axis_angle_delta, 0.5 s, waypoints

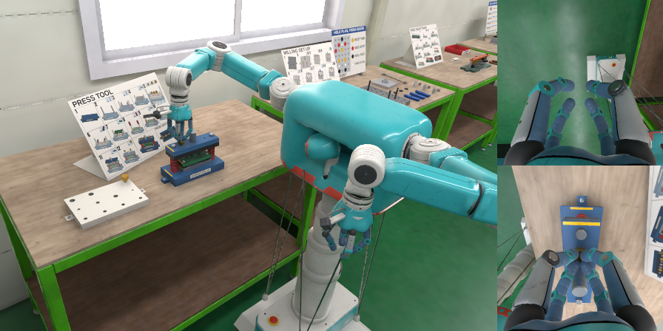R 380 -430 163, 0 1 -100, -68 -73 -1, 8, tips 0 -12 124, 10 0 123, 0 9 123, -9 0 123. L 401 290 213, 2 0 -100, 67 -74 1, 26, tips 0 20 123, 19 0 123, 0 -19 123, -19 0 123. Base. Camera 997 606 801, -57 -63 -53, -76 64 7

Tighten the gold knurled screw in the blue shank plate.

right position: -0.1 -0.1 0.2; rotation: -0.03 0.06 1.00 5.8; gripper: 4.1; thumb: 0.0 -1.1 -0.1; index: 2.1 0.0 0.1; middle: 0.0 2.3 0.0; ring: -2.2 0.0 0.0
left position: 0.1 0.0 0.0; rotation: -0.12 -0.99 -0.07 0.6; gripper: 2.5; thumb: 0.0 -0.1 0.0; index: 0.0 0.0 0.0; middle: 0.0 0.0 0.0; ring: 0.0 0.0 0.0
base: 0.0 0.0 0.0
